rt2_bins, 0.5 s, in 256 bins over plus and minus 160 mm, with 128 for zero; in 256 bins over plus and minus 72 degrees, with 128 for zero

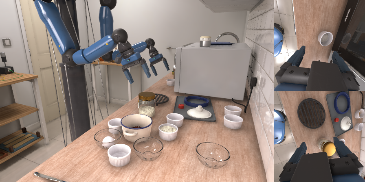R 562 29 160, 30 28 -91, 87 32 38, 94. L 372 448 99, 45 10 -89, 85 27 46, 94. Base. Camera 1214 -620 391, -69 66 -31, 70 72 -2

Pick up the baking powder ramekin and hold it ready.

0 142 134 133 147 147 67 0 138 139 125 160 146 67 0 128 128 128
